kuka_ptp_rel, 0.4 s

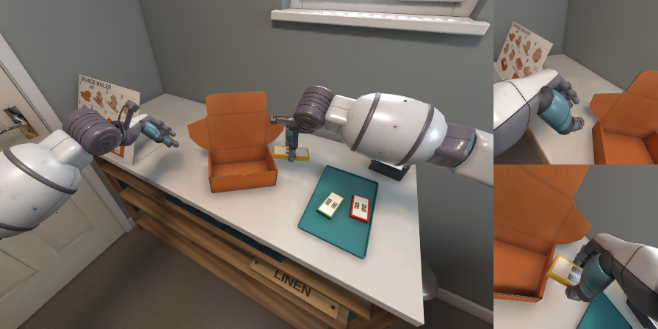R joints 96 48 -79 106 46 -78 69, 777 -189 1005, -1 -1 -100, 99 -15 -1, 53, tips 22 20 153, 30 94 155, 6 94 155. L joints 60 54 -35 113 43 -59 86, 781 229 1065, 31 -62 -72, -90 -45 0, 34, tips 21 -31 153, 30 -85 154, 6 -86 154. Torso joints 492. Base. Head -2 42. Camera 192 -4 1465, 75 -3 -67, -4 -100 0

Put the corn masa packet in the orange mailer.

R: PTP_REL {A1 0.88, A2 -9.73, A3 -1.20, A4 -2.04, A5 -0.05, A6 0.47, A7 -1.99}
R: GRIP(38.4)
L: PTP_REL {A1 -0.06, A2 0.00, A3 -0.02, A4 -0.01, A5 -0.03, A6 0.04, A7 0.01}
L: GRIP(34.6)
